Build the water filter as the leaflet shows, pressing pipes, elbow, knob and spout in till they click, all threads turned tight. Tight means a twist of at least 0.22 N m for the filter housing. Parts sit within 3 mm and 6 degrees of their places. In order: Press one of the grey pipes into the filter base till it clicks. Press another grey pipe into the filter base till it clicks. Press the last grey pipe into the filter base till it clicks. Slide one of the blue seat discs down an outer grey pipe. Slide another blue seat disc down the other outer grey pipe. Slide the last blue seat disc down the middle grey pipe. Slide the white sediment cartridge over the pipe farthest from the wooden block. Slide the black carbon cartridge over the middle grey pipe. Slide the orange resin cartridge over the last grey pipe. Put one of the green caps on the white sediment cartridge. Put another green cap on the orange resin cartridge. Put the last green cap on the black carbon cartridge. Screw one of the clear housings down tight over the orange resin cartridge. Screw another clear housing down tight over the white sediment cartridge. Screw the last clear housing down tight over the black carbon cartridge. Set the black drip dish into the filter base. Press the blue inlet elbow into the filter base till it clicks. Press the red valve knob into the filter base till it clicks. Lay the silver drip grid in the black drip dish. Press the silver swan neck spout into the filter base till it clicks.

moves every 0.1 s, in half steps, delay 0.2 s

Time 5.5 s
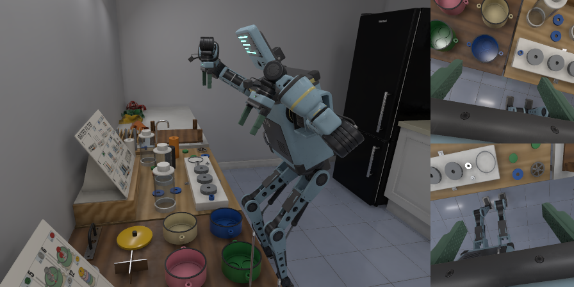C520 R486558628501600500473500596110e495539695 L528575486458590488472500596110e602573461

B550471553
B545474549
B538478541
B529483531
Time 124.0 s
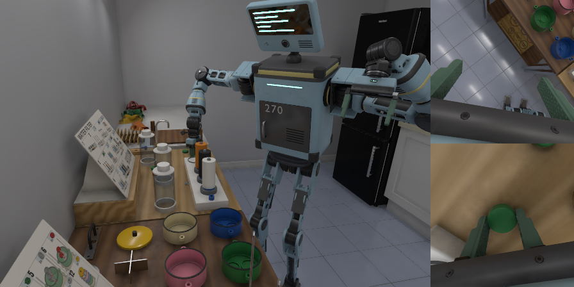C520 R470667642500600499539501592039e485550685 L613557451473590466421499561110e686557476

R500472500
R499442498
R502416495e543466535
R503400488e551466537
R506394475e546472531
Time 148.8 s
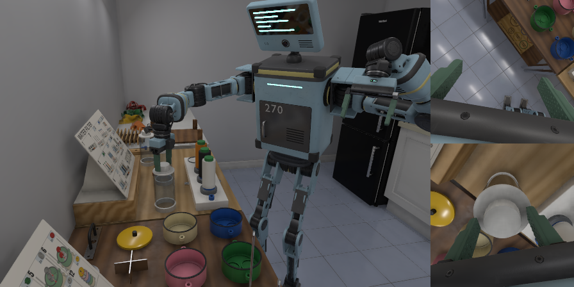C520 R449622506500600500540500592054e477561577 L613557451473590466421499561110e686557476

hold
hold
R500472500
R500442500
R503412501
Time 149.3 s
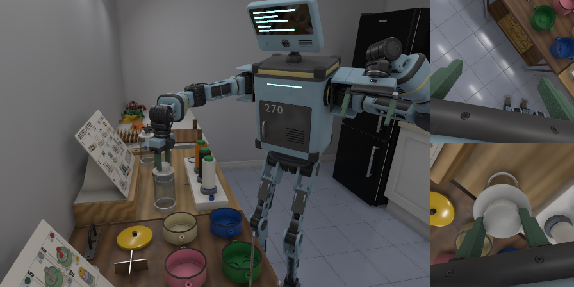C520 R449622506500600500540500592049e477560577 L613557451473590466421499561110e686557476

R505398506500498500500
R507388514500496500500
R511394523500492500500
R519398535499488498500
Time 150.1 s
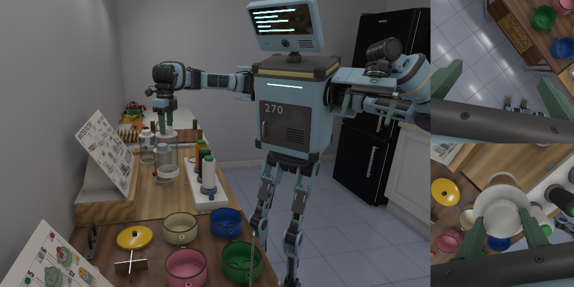C520 R454581515500600500530500595049e469541591 L613557451473590466421499561110e686557476

R544448587502472499500e480460592
R547460593502470499500e484466592
R550474598501468497500e486484591
R550478598501468497500e488500590
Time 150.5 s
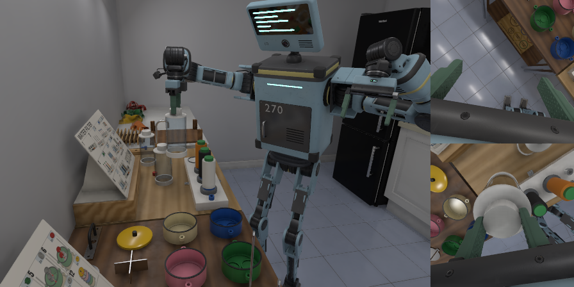C520 R462569530499600499513501599049e465535605 L613556451473590466421499561110e686557476

R550478598500468500500e493502583
R551480597502468499500e497506581
R551480597501468497500e502504579
R548492595502468499500e504510578
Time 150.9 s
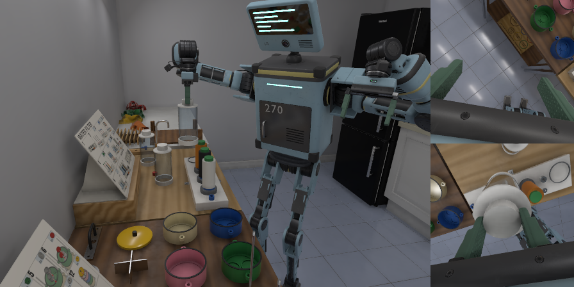C520 R474563554499600499486501599049e463533628 L613557451473590466421499561110e686557476

R544506587500470500500e507516574
R530526559500480500500
R515538526501492497500
R505530506
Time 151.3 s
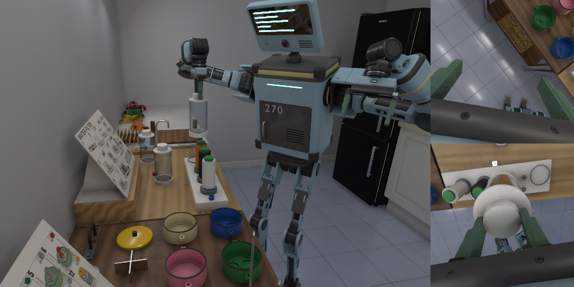C520 R484562574499600499465501594049e464536644 L613557451473590466421499561110e686557476

hold
R499500498
R500500500
R500504500
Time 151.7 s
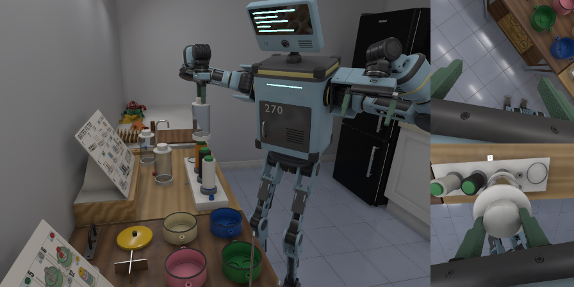C520 R485567575501600500463500593049e464538645 L613557451473590466421499561110e686557476

R499518498
R498538496501500502500
R499560498
R500576500
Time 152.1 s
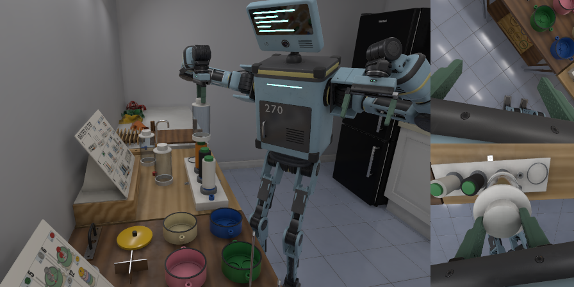C520 R484570575501600500463500593049e464540645 L613557451473590466421499561110e686557476

R500584500
R500588500
R500588500e502520513
R501582502
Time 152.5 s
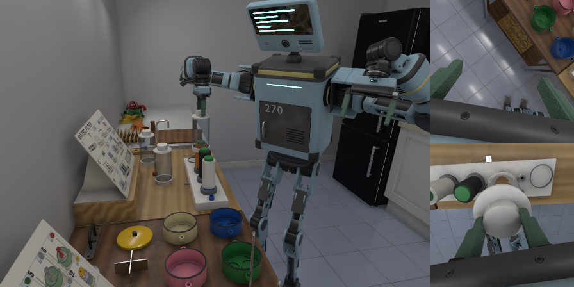C520 R484585575500600500463500593049e464544647 L613557451473590466421499561110e686557476

R501568502
R501552502500498500500
R500526500
hold
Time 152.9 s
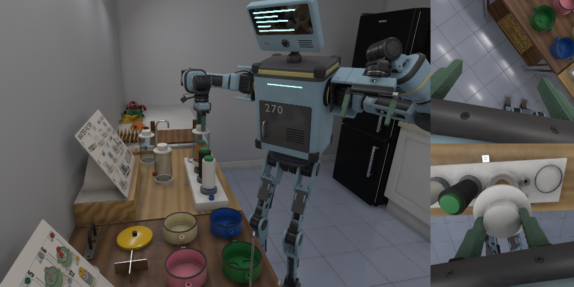C520 R485604575500600500463500593049e464550649 L613557451473590466421499561110e686557476

hold
hold
hold
R499502498
R499506498
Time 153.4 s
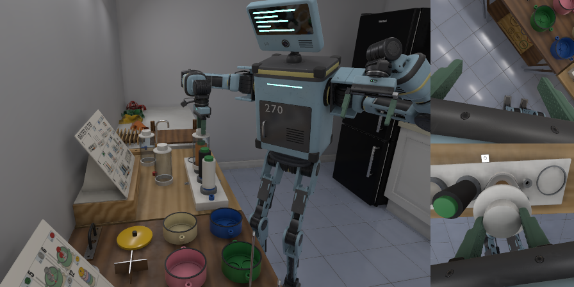C520 R485606575500600500463500593049e464550649 L613557451473590466421499561110e686557476

R500510500
R500510500499500498500
R500510500
R502512499
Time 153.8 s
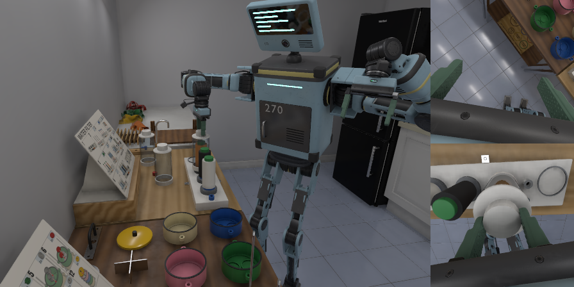C520 R484607575500600500463500593049e464551649 L613557451473590466421499561110e686557476

R503512501
hold
hold
hold
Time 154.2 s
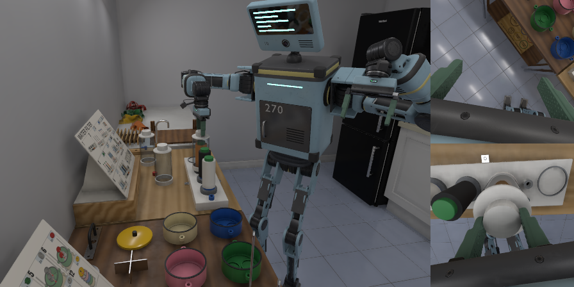C520 R484607575500600500463500593049e464551649 L613557451473590466421499561110e686557476

R503498501
R503484501
R500482500
R500490500
hold
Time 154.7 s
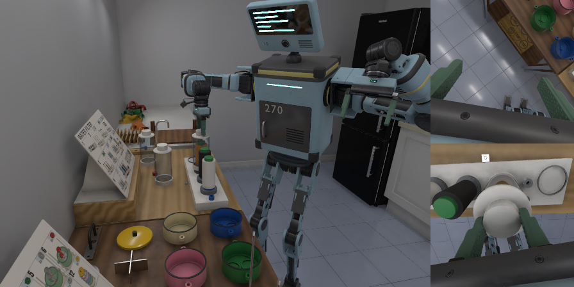C520 R484606575501600499463501593049e464551649 L613557451473590466421499561110e686557476

hold
R500504500
R502510499
R502512499
R500512500
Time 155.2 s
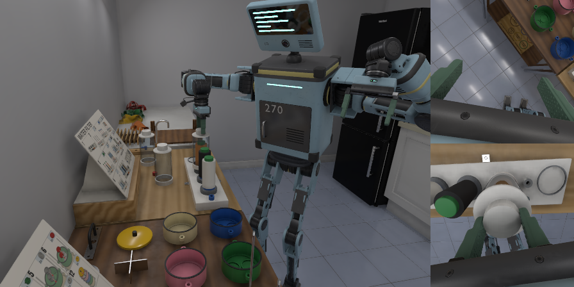C520 R484606575501600499463501593049e464551649 L613556451473590466421499561110e686557476

R500512500
R500510500
hold
R497502499
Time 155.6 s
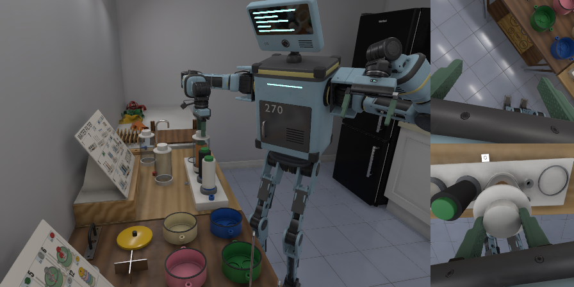C520 R485609575501600500463501593049e464551649 L613556451473590466421499561110e686557476

hold
hold
R500500500
hold
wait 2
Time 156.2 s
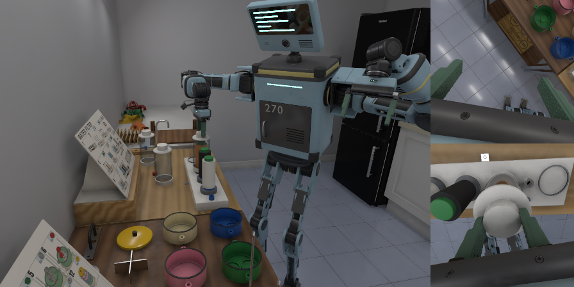C520 R485609575501600500463501593049e464551649 L613557451473590466421499561110e686557476

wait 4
R500500500500534500504
R497502499500570500500
R497502499501590502500
R498502501501596502500
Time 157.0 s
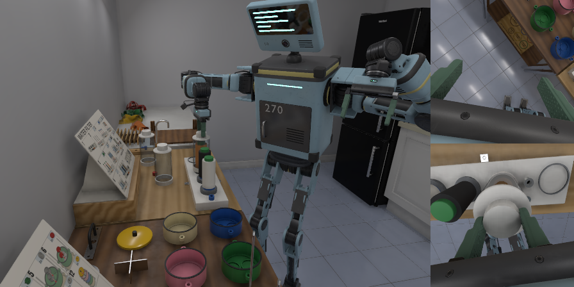C520 R485609575501600500472500596049e464552649 L613557451473590466421499561110e686557476

R498502501500602500500
R498502501500604500500e500496496
R498502501500602500500
R500502500500602500500
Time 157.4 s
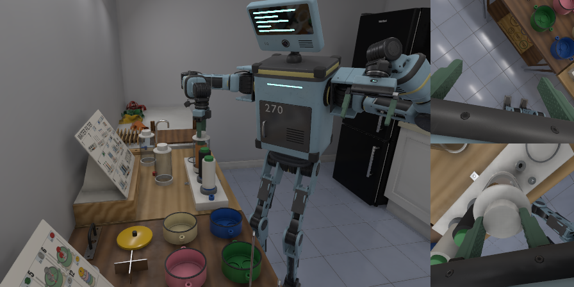C520 R485609575500600500549500587049e464552649 L613557451473590466421499561110e686557476

R500502500500602500500
R500502500502602499500
R500502500502602499500e499496498
R500502500502602499500
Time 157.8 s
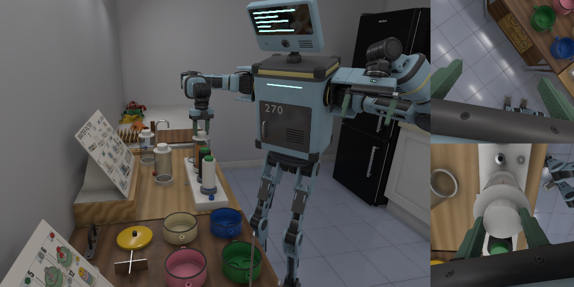C520 R485609575500600501596500528049e464552648 L613556451473590466421499561110e686557476

R500502500502602499500
R500502500500602500500
R500502500500604500500
R500502500500604500500e500496500
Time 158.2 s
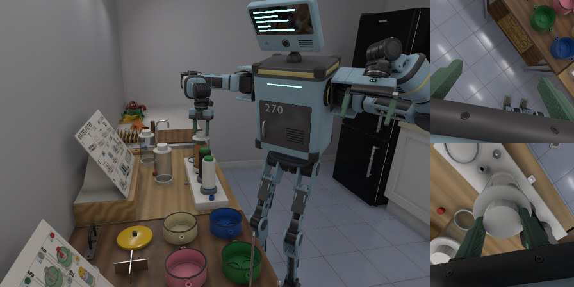C520 R485609575500600501589500454049e464552648 L613557451473590466421499561110e686557476

R500502500500602500500
R502502499500602500500
R502502499500604500500
R502502499500604500500
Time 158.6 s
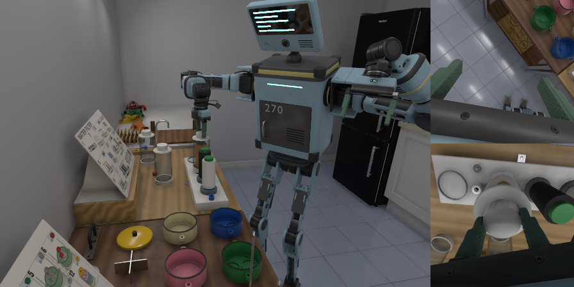C520 R485609575501600501532501405049e464552648 L613557451473590466421499561110e686557476

R502502499500604500500e500496500
R502502499500600500500
R501502497500592500500
R499502498500580500500
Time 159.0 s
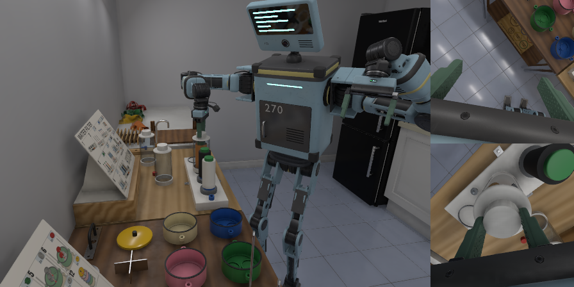C520 R485609575501600501465501406049e464552649 L613557451473590466421500561110e686557476

R499502498500548500500
R499502498500518500500
hold
hold
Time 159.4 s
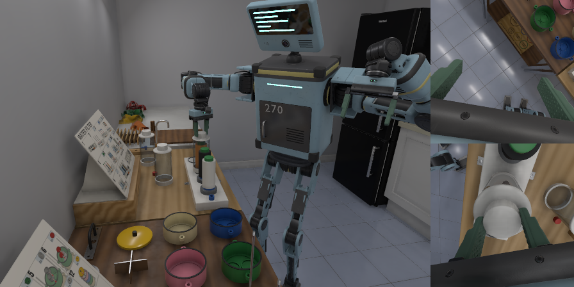C520 R485610575502600501420502439049e464552649 L613556451473590466421499561110e686557476

R500500500500500500500
hold
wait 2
R499500498500464500511
R499502498500430500500
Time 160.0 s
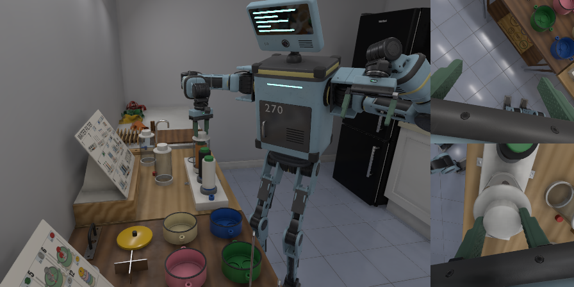C520 R485610575502600501420502440049e464552649 L613557451473590466421499561110e686557476

R499502498500408500500
R500502500500396500500
R500500500500388500500
R500500500500388500500e499494498
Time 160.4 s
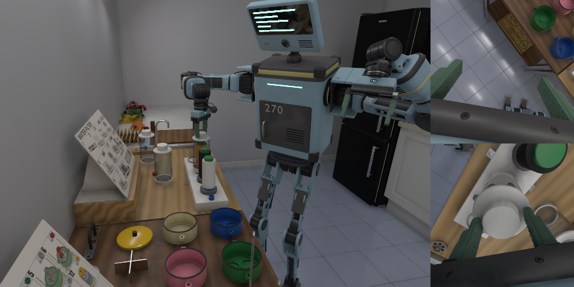C520 R485610575501600501471501404060e464553649 L613557451473590466421499561110e686557476

R500500500500390500500
R500500500500388500500
R500500500500388500500
R500500500500388500500
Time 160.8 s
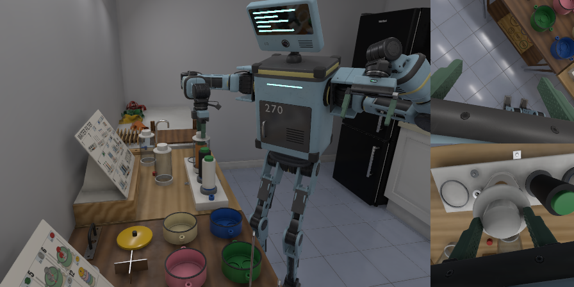C520 R485610575501600501551501414060e464553648 L613557451473590466421499561110e686557476

R500500500500388500500e500496500
R500500500500388500500
R500500500500390500500
R501500502502390499500
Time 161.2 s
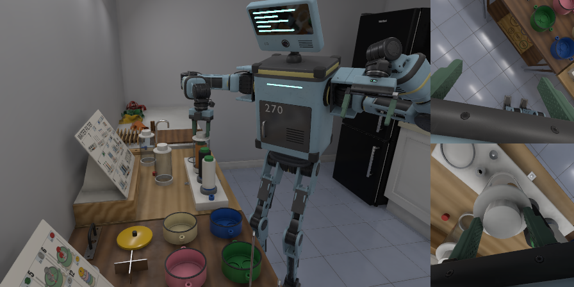C520 R484610575500600501598500481060e464552648 L613556451473590466421499561110e686557476

R500500500502390499500
R500500500500390500500e501494502
R500500500500390500500
R500500500500388500500
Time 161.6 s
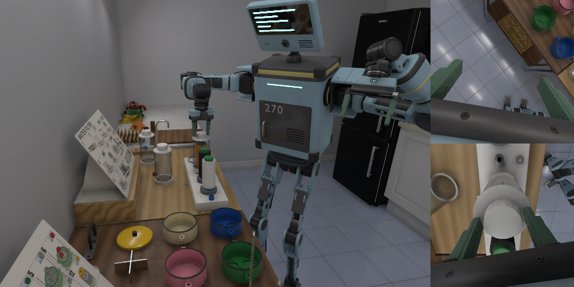C520 R485610575500600501581499559060e464553648 L613557451473590466421499561110e686557476

R500502500500388500500
R499500498499388498500
R500500500500390500500e500496500
R500500500500388500500
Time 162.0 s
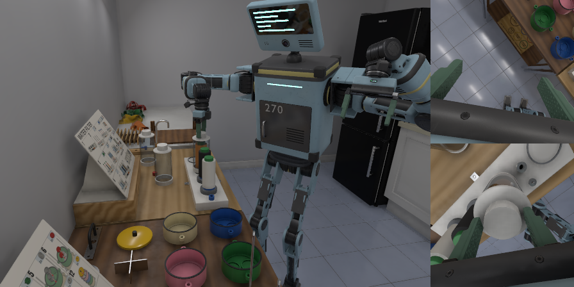C520 R485610575500600500510500599060e464553649 L613557451473590466421499561110e686557476

R500498500500390500500
R500498500500392500500
R500502500502402499500
R500502500502424499482
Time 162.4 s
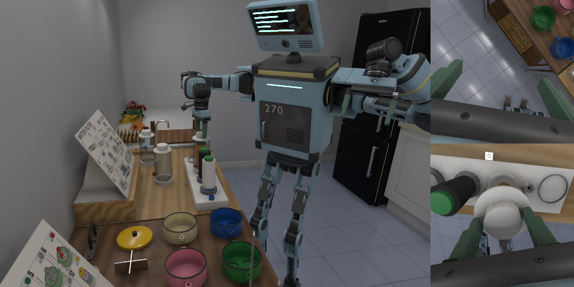C520 R485610575500600499434501575060e464553649 L613556451473590466421499561110e686557476

R500500500500484500500e500494500
R500500500500548500500
R500500500500588500500
R500500500500606500500
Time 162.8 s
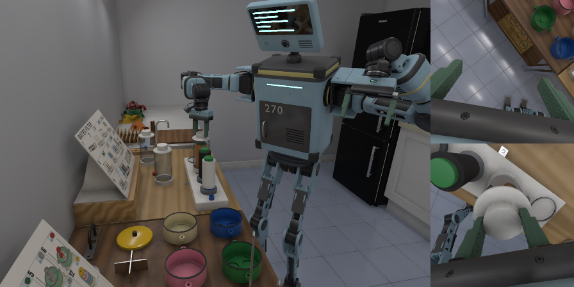C520 R485610575501600500424501565049e464552649 L613557451473590466421499561110e686557476

R500500500501612502500
R500500500501612502504e499496498
R500500500501610502500
R502500499501612502500
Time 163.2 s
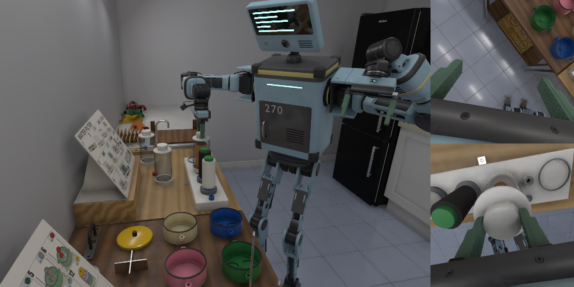C520 R484610575501600500494500600049e464553649 L613556451473590466421499561110e686557476

R502500499501612502500
R501500497501610502500
R501500497501610502500e498496492
R501500497501610502500
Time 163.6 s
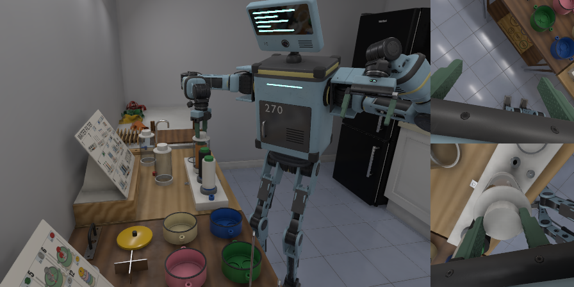C520 R485610575500600500570500572049e464553649 L613556451473590466421500561110e686557476

R501500497500612500500
R499500498500612500500
R499500498500610500500
R498500496500612500500e499496498
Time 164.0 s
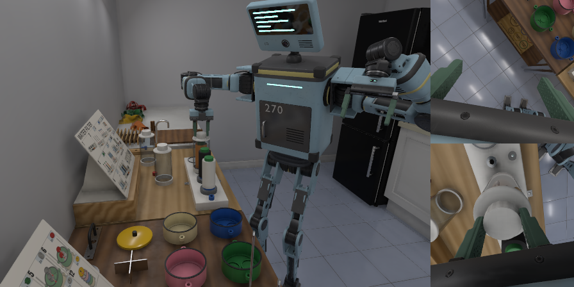C520 R485610575500600501600500508049e464553649 L613556451473590466421499561110e686557476

R498500496500612500500
R498500496500612500500
R498500496500612500500
R498500496500612500500e499496498
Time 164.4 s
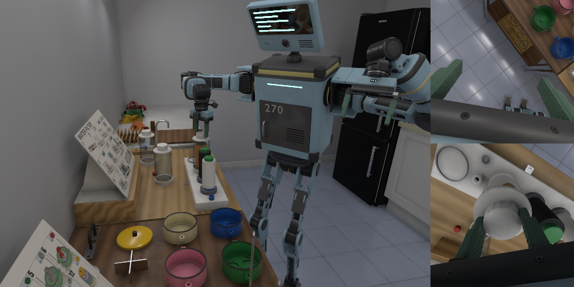C520 R485610575501600501573500431049e464553648 L613556451473590466421499561110e686557476

R497500499500612500500
R497500499500612500500
R497500499500610500500
R497500499500610500500
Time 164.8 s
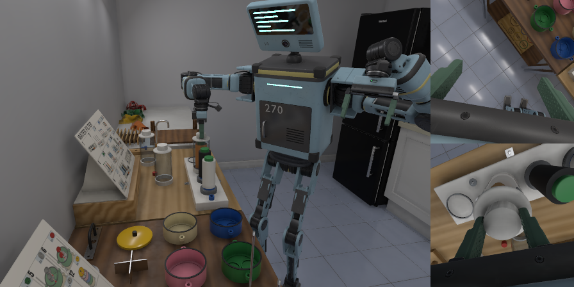C520 R485611575501600501498501400049e464553648 L613557451473590466421499561110e686557476

R497500499500598500500
R497500499500582500500e500494500
R498500501500548500500
R498500501
